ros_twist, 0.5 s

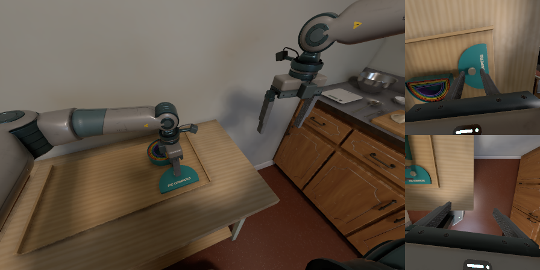R 466 -361 282, 0 0 -100, 0 -100 0, 128. L 537 1 70, 0 0 -100, -99 -17 0, 46. Base. Camera 137 -21 590, 73 -17 -66, -23 -97 0

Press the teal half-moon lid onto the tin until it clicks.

right_twist: {linear: {x: 0.000, y: 0.000, z: 0.000}, angular: {x: 0.00, y: 0.00, z: 0.00}}
right_gripper: {position: 0.128}
left_twist: {linear: {x: 0.000, y: -0.001, z: -0.044}, angular: {x: 0.00, y: 0.00, z: 0.00}}
left_gripper: {position: 0.006}
cmd_vel: {linear: {x: 0.000, y: 0.000}, angular: {z: 0.000}}
